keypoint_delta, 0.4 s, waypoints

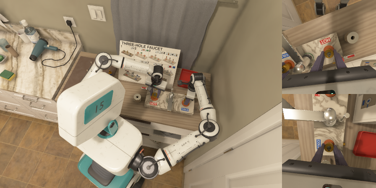R 300 1040 552, -1 100 0, 33 0 95, 38. L 85 1041 598, 0 100 0, -92 0 40, 38. Base. Camera 1115, -1 86 50, 100 1 0

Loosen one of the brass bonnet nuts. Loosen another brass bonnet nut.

R499501499547500513459500486 L500500502511500454491500544 B500500500
